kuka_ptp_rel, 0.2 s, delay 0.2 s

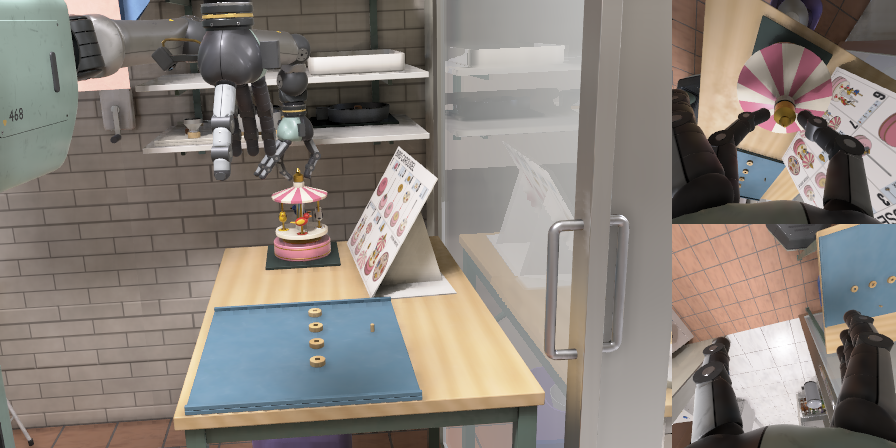R joints 139 30 -120 112 -72 37 77, 475 -152 443, 0 0 -100, 0 100 0, 126, tips 0 -75 145, 23 74 147, 0 74 147, -23 74 147. L joints 101 74 -121 36 -80 19 -97, 370 789 225, 0 -1 -100, 86 50 0, 31, tips 0 25 145, 23 -100 131, 0 -24 147, -23 -101 131. Torso joints 870. Base. Camera 703 -994 591, -13 95 -27, 99 12 -4

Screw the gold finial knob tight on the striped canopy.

L: GRIP(7.0)
L: SET_thumb({thumb_x 0.0, thumb_y -3.3, thumb_z 0.0})
L: SET_middle({middle_x 0.0, middle_y 5.1, middle_z 0.0})
